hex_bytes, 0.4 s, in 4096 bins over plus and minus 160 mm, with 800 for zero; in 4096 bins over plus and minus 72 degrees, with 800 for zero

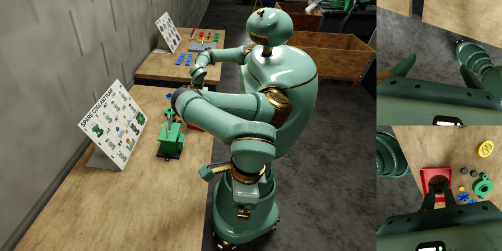R 56 707 1049, 0 100 0, -99 0 16, 22. L 126 493 308, 0 100 0, 10 0 99, 110. Base. Camera 853, 1 63 78, 100 -2 0

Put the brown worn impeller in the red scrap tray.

5DF6F0A85800800800FF0800800800800800800000800800800
